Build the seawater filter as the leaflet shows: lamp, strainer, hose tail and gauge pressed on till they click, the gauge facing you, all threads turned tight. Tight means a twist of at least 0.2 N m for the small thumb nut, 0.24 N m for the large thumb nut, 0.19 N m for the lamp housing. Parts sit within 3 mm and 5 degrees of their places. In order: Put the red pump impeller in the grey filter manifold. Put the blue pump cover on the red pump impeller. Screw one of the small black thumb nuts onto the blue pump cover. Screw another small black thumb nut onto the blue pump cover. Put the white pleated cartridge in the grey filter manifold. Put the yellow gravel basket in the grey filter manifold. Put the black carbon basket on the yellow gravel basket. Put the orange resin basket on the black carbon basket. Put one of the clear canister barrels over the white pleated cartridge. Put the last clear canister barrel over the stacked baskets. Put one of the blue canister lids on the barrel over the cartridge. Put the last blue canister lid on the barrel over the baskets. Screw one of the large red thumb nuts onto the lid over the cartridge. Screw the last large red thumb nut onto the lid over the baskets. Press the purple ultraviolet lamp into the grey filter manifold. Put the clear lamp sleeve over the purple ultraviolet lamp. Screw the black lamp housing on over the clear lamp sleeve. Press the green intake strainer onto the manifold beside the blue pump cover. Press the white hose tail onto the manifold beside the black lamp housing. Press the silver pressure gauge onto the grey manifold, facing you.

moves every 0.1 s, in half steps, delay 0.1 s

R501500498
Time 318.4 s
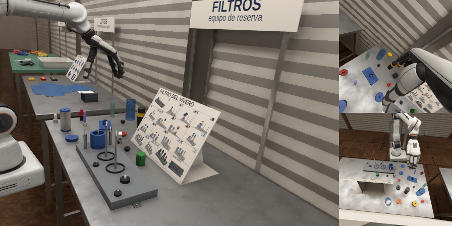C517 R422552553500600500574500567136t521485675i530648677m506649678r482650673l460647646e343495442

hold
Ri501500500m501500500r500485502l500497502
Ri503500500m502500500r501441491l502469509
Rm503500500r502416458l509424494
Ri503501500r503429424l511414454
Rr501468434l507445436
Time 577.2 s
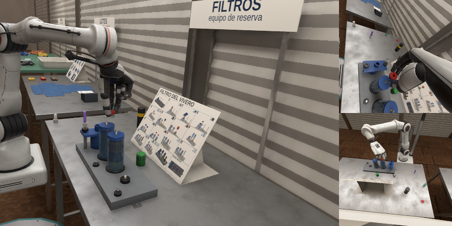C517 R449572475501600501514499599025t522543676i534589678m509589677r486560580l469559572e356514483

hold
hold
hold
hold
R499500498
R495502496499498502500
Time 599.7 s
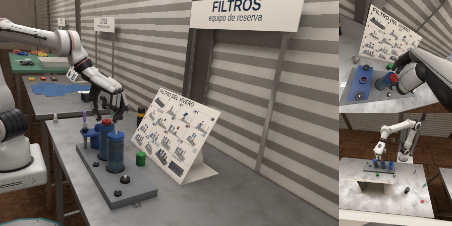C517 R447577474500600500599500515040t521536676i534597678m508597678r486557594l469556584e318516498

R523492596500502500500
R523494600
R525496603
R525498603
R525500603502502499500
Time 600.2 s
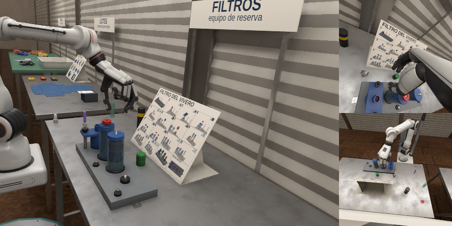C517 R453574499499600499599501513049t521531676i534602678m509602678r486557594l469556584e319515490

R523500600
R521502600
R521504602502500499500
R519508601502502499500
R518510603
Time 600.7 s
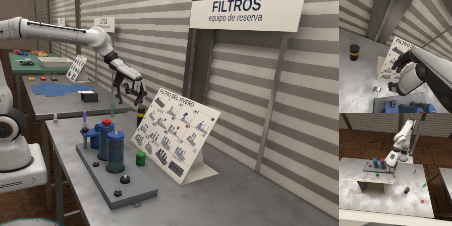C517 R460574527500600499599500512049t521531676i534602678m508602678r486557594l469556584e330513486

R515512602502502501500
R515516602
R511520599502502499500
R509522598
R507524600502502499500
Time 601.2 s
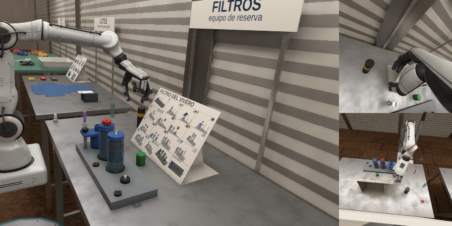C517 R464578554499600499600501509049t521531676i534602678m508602678r486557594l469556584e344513492

R505526599
R501530598
R498534595502502499500
R496536593
R494540594
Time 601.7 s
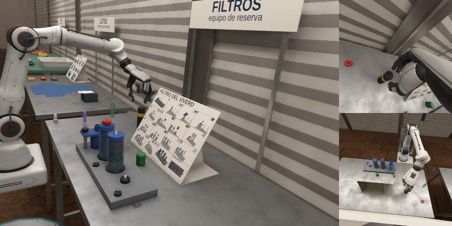C517 R465586582500600499600500507049t521531676i534602678m508602678r486557594l469556584e357515505

R493542591502502501500
R491544591
R493544590
R492546587502500499500
R491548583
